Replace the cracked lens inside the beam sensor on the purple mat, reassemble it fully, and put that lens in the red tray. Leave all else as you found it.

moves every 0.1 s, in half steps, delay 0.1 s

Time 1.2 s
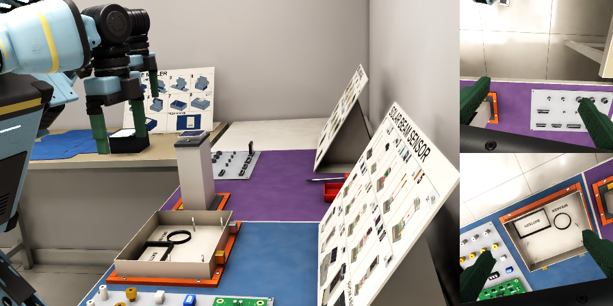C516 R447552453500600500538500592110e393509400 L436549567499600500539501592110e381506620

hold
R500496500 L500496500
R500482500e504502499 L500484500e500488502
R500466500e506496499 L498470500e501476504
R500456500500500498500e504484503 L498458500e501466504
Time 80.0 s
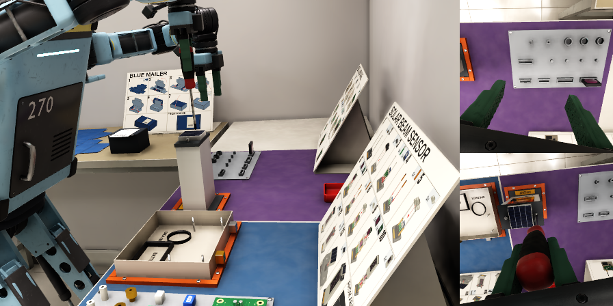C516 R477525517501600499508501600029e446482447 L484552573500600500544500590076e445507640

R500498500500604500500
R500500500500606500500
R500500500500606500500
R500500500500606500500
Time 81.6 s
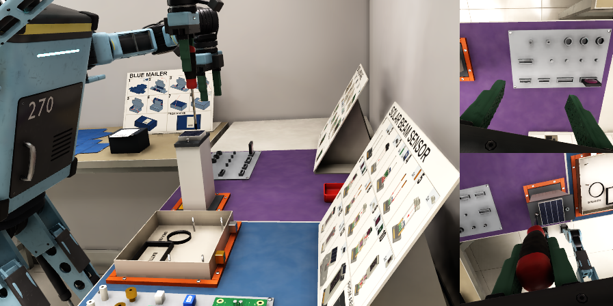C516 R477525517499600501473500404029e437464451 L484553574500600500544500590076e445507640

R502500500500604500500
R502502500500604500500
R500502500500598500500
R500504500500562500500e485482515
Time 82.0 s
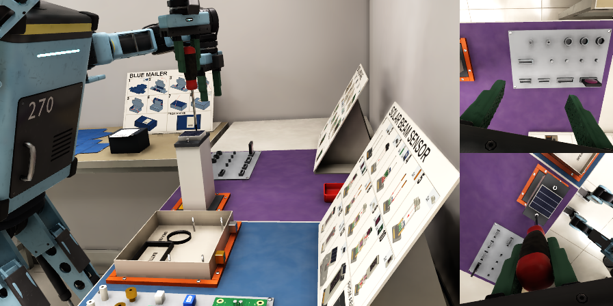C516 R477526517500600502412501452029e434459453 L484553573500600500544500590076e445507640

R500506500
R500510500
R500510500500494500500
R500508500500456500500
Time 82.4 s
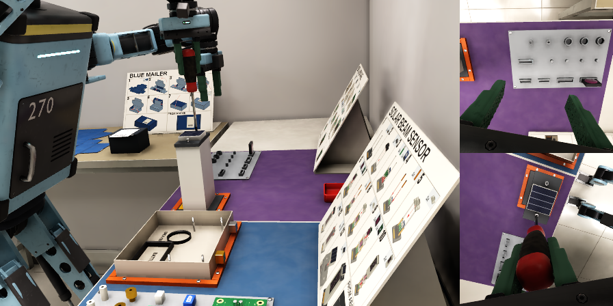C516 R477527517500600502405501468029e432457455 L484553573500600500544500590076e445507640

R500506500500414500500
R500508500500396500500
R500506498500394500500
R500506498500392500500
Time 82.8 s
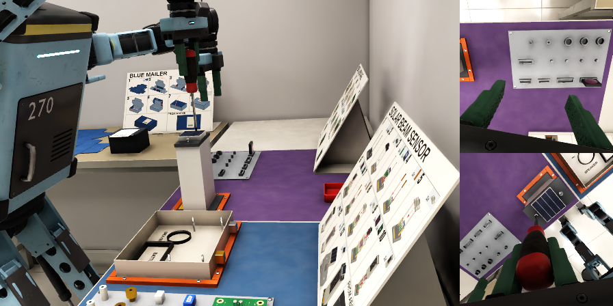C516 R477528517499600501442500419029e435462453 L484553573500600500544500590076e445507640

R502506498500392500500e517526489
R502506500500392500500
R502506500500394500500
R502506498500392500500
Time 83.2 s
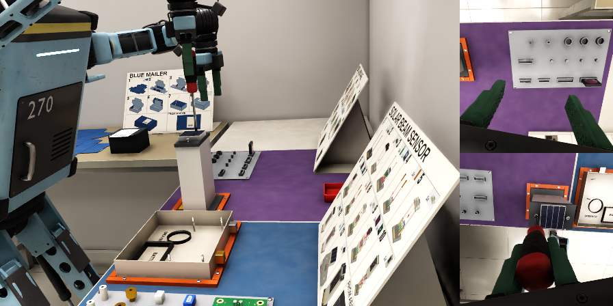C516 R477528517499600499519500402029e439467450 L484553573500600500544500590076e445507640

R500506498502392500500
R500506498500392500500e510520494
R502506500500392500500
R502506500500392500500
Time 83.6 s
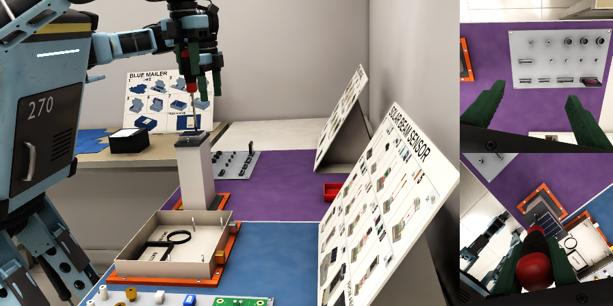C516 R477528517499600499578500438029e442472449 L484553573500600500544500590076e445507639

R502506500500392500500
R502506500500394500500
R502506500500394500500
R500506500500392500500e506518492
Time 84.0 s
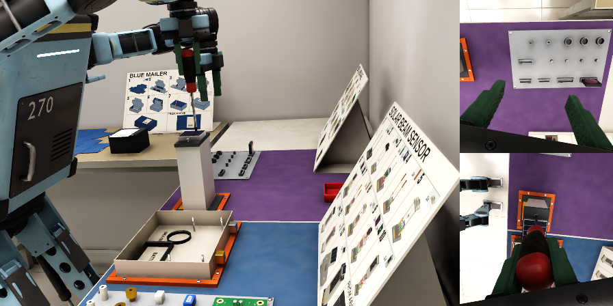C516 R477528517500600498597500523029e444477448 L484553573500600500544500590076e445507640

R500506500500392500500
R502506500500392500500
R502506500500394500500
R502506500500392500500
